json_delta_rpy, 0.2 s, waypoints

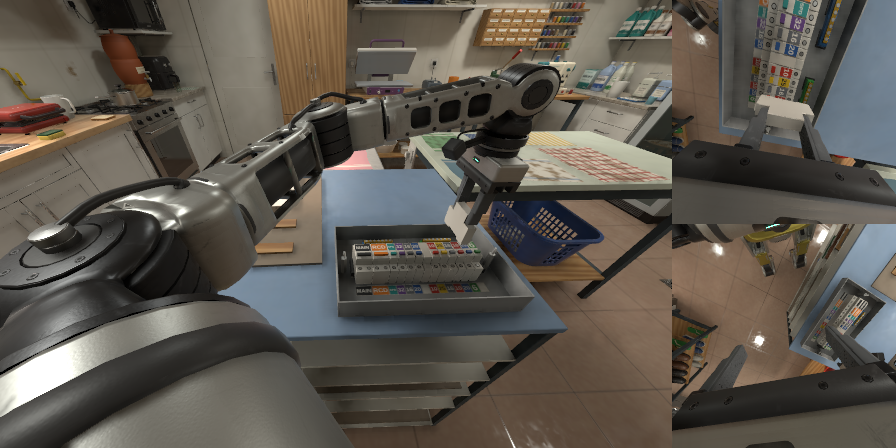R 279 -42 443, 0 0 -100, 0 100 0, 110. L 535 161 164, -1 1 -100, 64 77 0, 43. Base. Head 48 39. Camera 97 64 425, 52 58 -63, 74 -67 0

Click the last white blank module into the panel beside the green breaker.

{"right": {"position": {"x": -0.3, "y": 0.0, "z": 0.1}}, "left": {"position": {"x": 25.3, "y": -37.6, "z": -10.0}, "rotation": {"roll": -0.1, "pitch": -0.4, "yaw": 0.0}, "grip": 0.31}, "base": {"forward": -0.1, "left": 0.1, "turn_left": 0.0}, "head": {"pan": 0.0, "tilt": -0.1}}
